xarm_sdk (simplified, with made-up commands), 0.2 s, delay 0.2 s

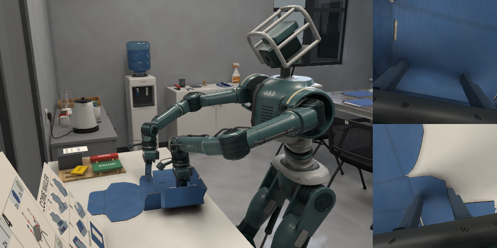R 581 -159 22, 10 14 -99, 0 -99 -14, 47. L 467 29 15, 0 0 -100, 0 -100 0, 100. Base. Camera 695 1236 635, -20 -94 -26, -98 21 -2
right.set_servo_cartesian([580.8, -159.4, 21.9, -171.7, -5.5, -1.0])
right.set_gripper_position(361)
left.set_servo_cartesian([467.3, 29.2, 14.9, 180.0, 0.0, 0.0])
left.set_gripper_position(772)
base.move(0.0, 0.0, 0.0)

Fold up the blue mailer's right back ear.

right.set_servo_cartesian([582.2, -134.2, 55.8, -168.7, -5.1, -1.0])
right.set_gripper_position(344)
left.set_servo_cartesian([467.2, 29.0, 0.7, 179.7, 0.3, -0.2])
